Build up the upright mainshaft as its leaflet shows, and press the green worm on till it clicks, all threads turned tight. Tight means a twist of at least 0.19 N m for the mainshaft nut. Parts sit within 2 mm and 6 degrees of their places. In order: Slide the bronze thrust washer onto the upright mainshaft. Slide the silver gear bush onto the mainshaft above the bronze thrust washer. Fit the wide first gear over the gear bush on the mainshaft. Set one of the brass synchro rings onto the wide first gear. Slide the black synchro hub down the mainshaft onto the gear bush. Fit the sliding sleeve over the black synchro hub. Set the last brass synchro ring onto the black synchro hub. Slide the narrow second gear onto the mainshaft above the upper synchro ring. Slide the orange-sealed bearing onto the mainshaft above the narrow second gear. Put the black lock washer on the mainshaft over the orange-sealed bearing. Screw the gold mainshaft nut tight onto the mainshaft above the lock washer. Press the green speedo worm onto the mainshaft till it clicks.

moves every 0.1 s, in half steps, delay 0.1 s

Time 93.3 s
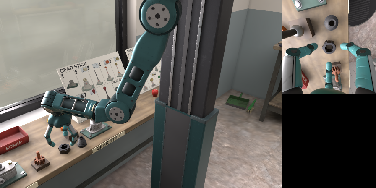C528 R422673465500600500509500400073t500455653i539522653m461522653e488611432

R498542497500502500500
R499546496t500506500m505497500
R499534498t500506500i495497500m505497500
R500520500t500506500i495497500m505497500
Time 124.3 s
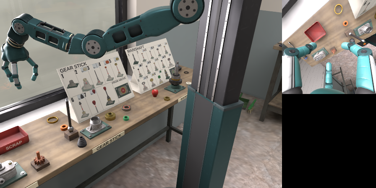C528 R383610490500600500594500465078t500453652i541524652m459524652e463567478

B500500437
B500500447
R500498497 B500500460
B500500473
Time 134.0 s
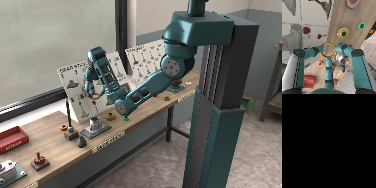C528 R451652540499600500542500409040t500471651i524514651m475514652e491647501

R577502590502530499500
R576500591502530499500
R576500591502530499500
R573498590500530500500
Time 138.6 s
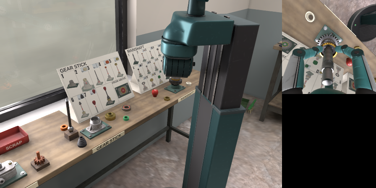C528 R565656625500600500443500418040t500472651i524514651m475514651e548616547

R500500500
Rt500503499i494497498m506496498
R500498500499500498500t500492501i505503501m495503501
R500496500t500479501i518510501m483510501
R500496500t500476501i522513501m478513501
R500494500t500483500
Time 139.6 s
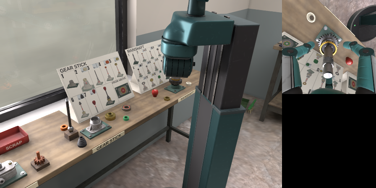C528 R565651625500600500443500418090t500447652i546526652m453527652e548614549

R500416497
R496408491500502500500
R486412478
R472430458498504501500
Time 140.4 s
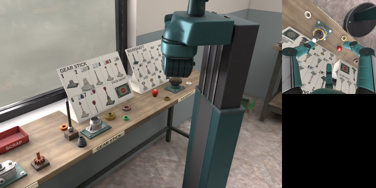C528 R556626611500600501439501421090t500447652i546527652m453527652e543614549

R490500483
hold
R500502500
hold
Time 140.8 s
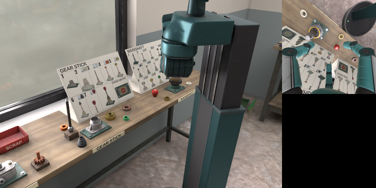C528 R554626609500600500438500422090t500447652i546527652m453527652e542615549

B500500503
B500500512
B500500526
B500500541
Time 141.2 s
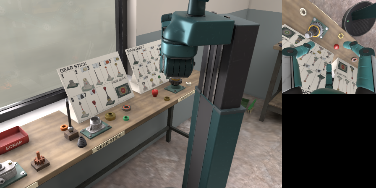C528 R550626609500600500441500420090t500447652i546527652m453527652e539614548

R496500498 B500500554
B500500564
B500500571
B500500575
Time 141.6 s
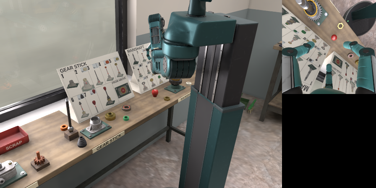C528 R526626605500600500456500410090t500447652i546527652m453527652e526615543

R500500500 B500500578
B500500578
B500500574
B500500567
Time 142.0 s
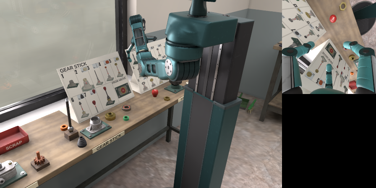C528 R497626595500600500477500403090t500447652i546527652m453527652e511615535

B500500559
B500500548
B500500536
B500500522
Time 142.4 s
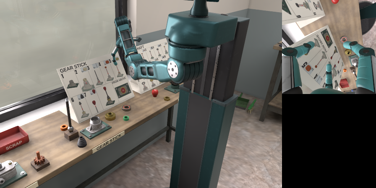C528 R480626584500600500491500400090t500447652i546527652m453527652e503615527

R503500500 B499500508
R504500502 B495500500
B489500498
B481500499
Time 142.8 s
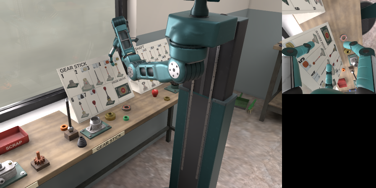C528 R480626584500600500492500400090t500447652i546527652m453527652e504615528

B473500500
B465500500
B459500500
B453500500
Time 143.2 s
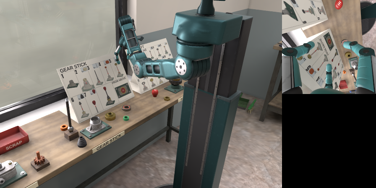C528 R490626595500600500492500400090t500447652i546527652m453527652e513615538

B447500500
B441500500
B437500500
B433500500
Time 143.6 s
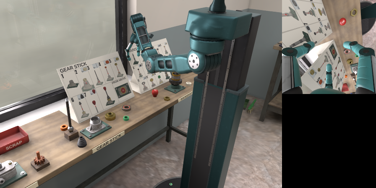C528 R506626612500600500492500400090t500447652i546527652m453527652e530615555

B430500500
B428500500
B426500500
B425500500
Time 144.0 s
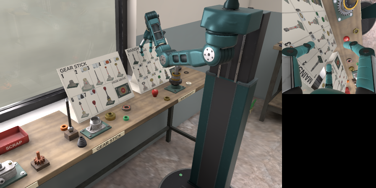C528 R527626634500600500492500400090t500447652i546527652m453527652e550615577

B425500499
B425500499
B427500500
B430500500
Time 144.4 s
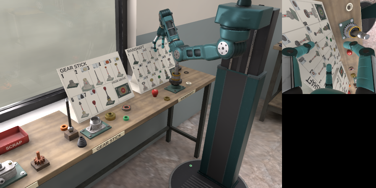C528 R549626657500600500492500400090t500447652i546527652m453527652e572615600

B433500500
R499498498 B436500500
B440500500
B446500500
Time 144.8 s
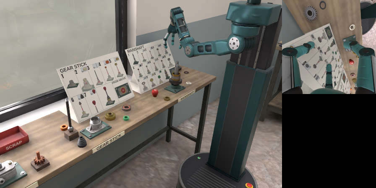C528 R567626677500600500492500400090t500447652i546527652m453527652e590614619

B452500500
B458500500
B464500500
B471500500
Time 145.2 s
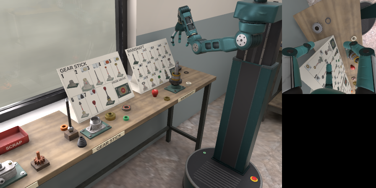C528 R580626690500600500492500400090t500447652i546527652m453527652e603614633

B479500500
B487500500
hold
hold
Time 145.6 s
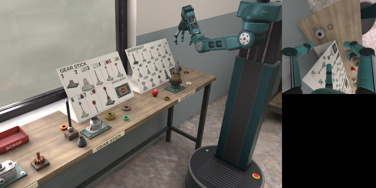C528 R584626695500600500492500400090t500447652i546527652m453527652e607614637

hold
hold
hold
hold
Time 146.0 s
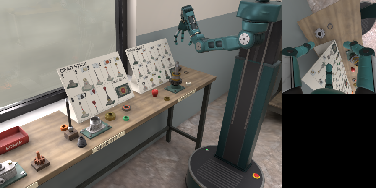C528 R584626694500600500492500400090t500447652i546527652m453527652e607614637

hold
hold
R500518510
R502540523
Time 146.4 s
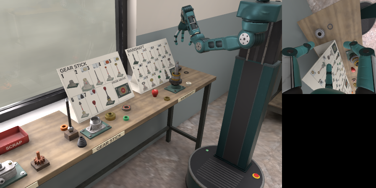C528 R584627695500600500492500400090t500447652i546527652m453527652e607615637

R504564536500502500500
R504578546
R504586549501502502500
R502586548501502502500
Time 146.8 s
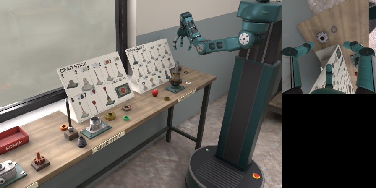C528 R585642704500600499491499400090t500447652i546527652m453527652e611618637

R497580540503502500500
R494576529503502500500
R487574517
R482572506
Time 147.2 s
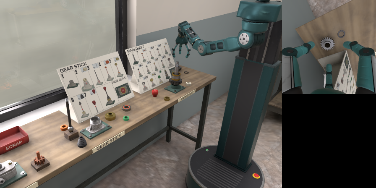C528 R584659710500600499490499401090t500447652i546527652m453527652e612620637

R479560495
R484544492
R491524494
hold
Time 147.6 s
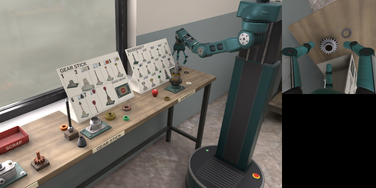C528 R580669709500600500490500401090t500447652i546527652m453527652e611622635

R499500498
hold
hold
hold
R500516500t500505500i496497500m504497500
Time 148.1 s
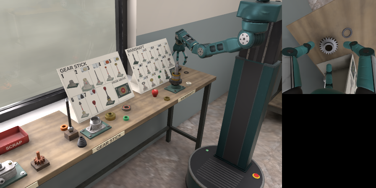C528 R580669709500600500490500401090t500447652i546527652m453527652e611623635

R500534500500498500500
R500544500t500505500
R500544500t500505500i496498500m504498500
R500538500t500505500i496498500m504497500
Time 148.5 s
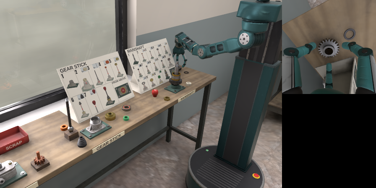C528 R580677709500600500491500400080t500452652i542524652m458524652e611624635

R500528500t500505500i496498500m504497500
R500514500t500505500i496498500m504497500
Rt500505500i496498500m504497500
Rt500499500i496498500m504497500
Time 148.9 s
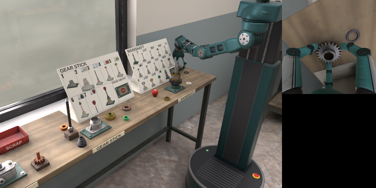C528 R580680709500600500491500400069t500458652i537522652m463522653e612624634

Rt500499500i496497500m504497500
Rt500502500i499499500m501499500
Rt500513497i486492496m514492496
Rt500524494i474485490m526485490
Rt500530490i465480484m535480484
hold
Rt500528490i467481484
hold
